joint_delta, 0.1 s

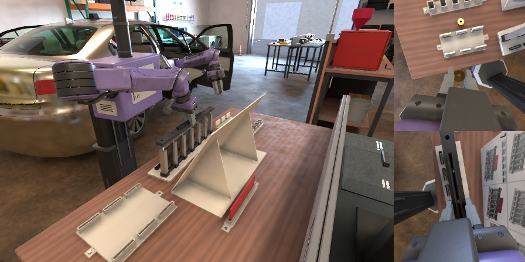R joints 118 50 68 130 -54 -68 9, 380 -64 164, 4 37 -93, 99 -13 -1, 29. L joints 125 109 69 131 -54 -104 21, 385 387 173, 28 -19 -94, -59 -81 -1, 25. Torso joints 791. Base. Camera 711 -830 537, -32 83 -45, 93 36 -1

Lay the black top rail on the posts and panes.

R497508496507481512498471 L500500500500500500501490
